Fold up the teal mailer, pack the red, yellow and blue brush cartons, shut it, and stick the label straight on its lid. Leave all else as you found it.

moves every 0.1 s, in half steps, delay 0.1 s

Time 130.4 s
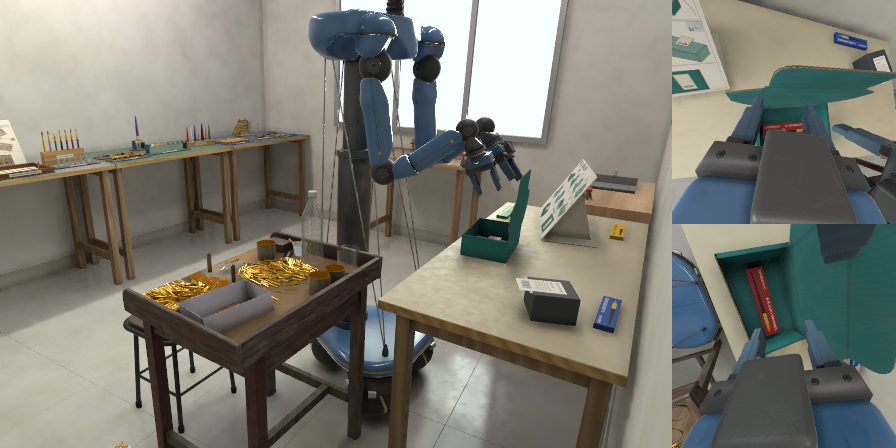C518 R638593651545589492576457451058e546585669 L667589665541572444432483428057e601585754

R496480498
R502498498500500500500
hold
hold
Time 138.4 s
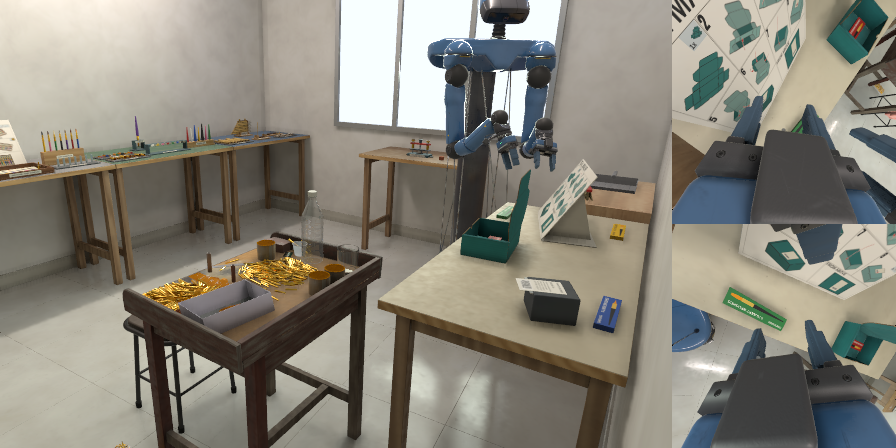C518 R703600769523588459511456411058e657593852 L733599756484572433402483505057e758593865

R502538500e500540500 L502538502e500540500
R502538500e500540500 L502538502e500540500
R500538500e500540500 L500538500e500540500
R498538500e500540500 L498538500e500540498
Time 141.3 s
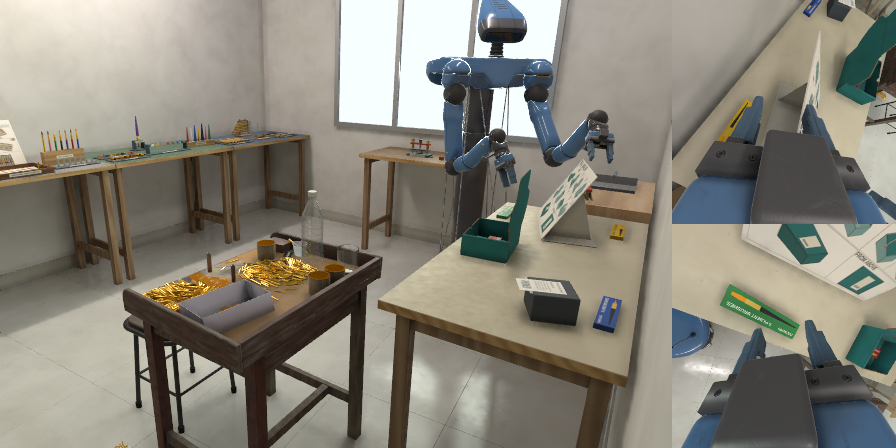C518 R703618769523588459511456411058e658612851 L771581708477565427403493525057e772590813

L561590484519514487500
L555598492519514489500
L550600497517514489500
L546602503517514489500
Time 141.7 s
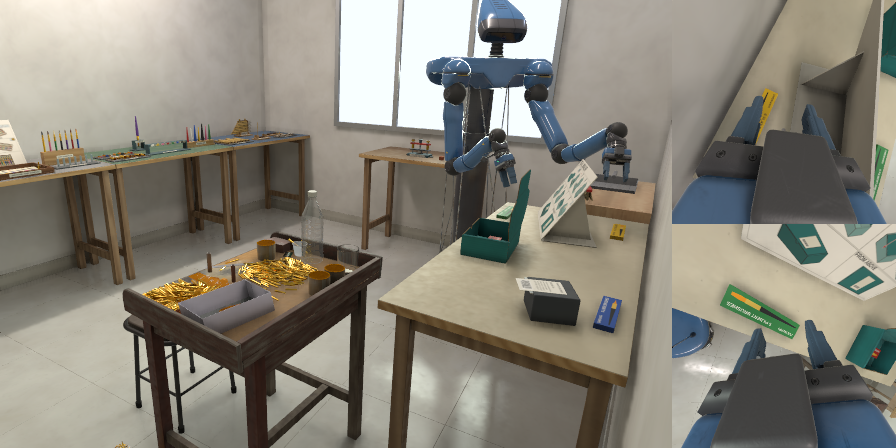C518 R703618769523588459511456411058e658612851 L784602704476576440406498535057e778587811

L544602507517514491500
L539602511517514491500
L539604517515514491500
L539602521515514491500
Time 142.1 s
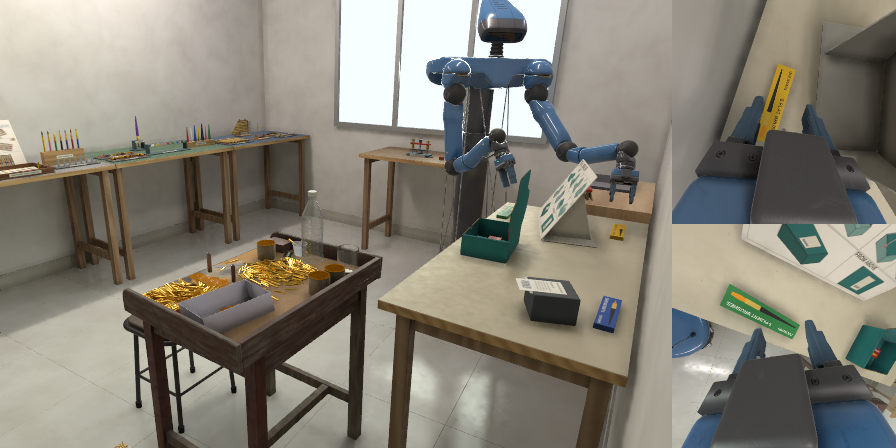C518 R703618769523588459511456411058e658612851 L793625706475585453411499545057e782584809

L527574518511510493500
L511530509
hold
hold
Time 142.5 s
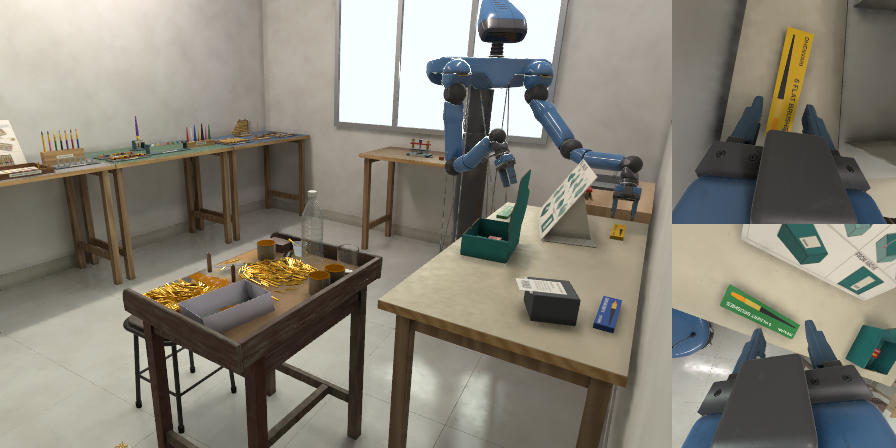C518 R703618769523588459511456411058e658612851 L798638709476588459414500550057e784582808

hold
hold
L500500500
L502500498
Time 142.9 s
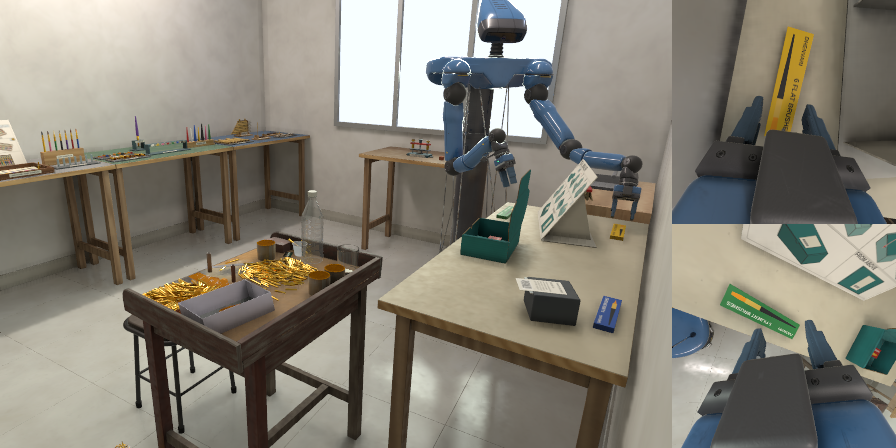C518 R703618769523588459511456411058e658612851 L798638709476588459413500550057e784582808

hold
L500498500
hold
hold
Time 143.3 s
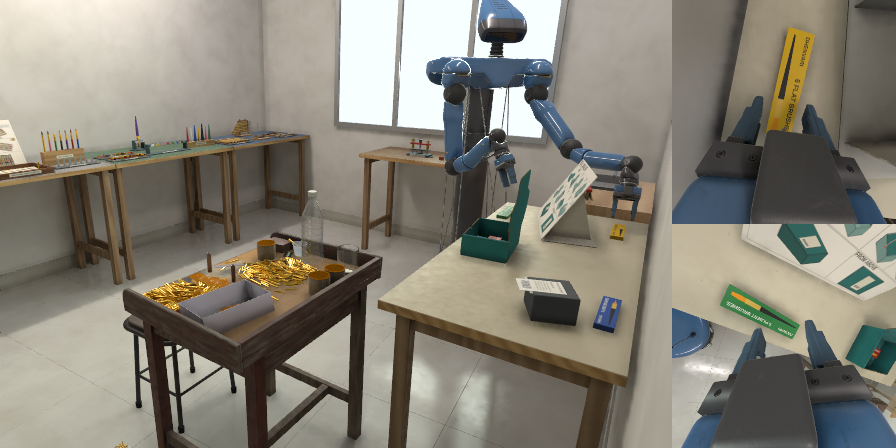C518 R703618769523588459511456411058e658612851 L798638709476588459413500550057e784582807

L494530498500508500500
L488558495500512500500
L490554497500508500500
L496536500
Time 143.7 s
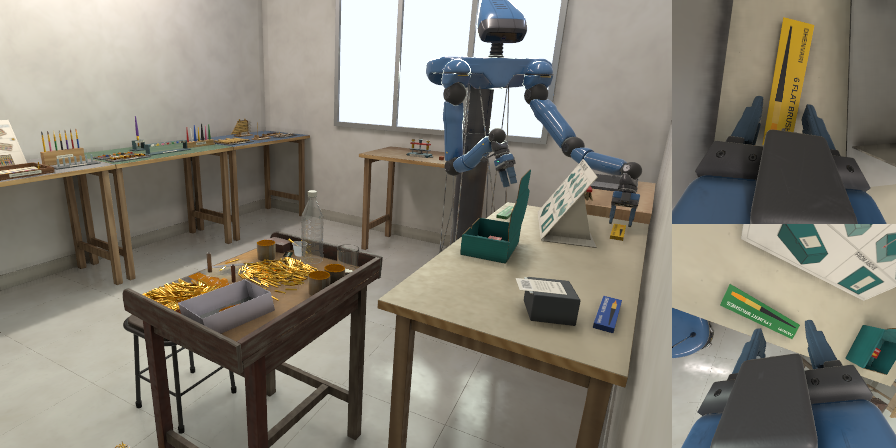C518 R703618769523588459511456411058e658612851 L796647708474588461417500555057e785578804

L500516500
hold
hold
L500500502500500500497
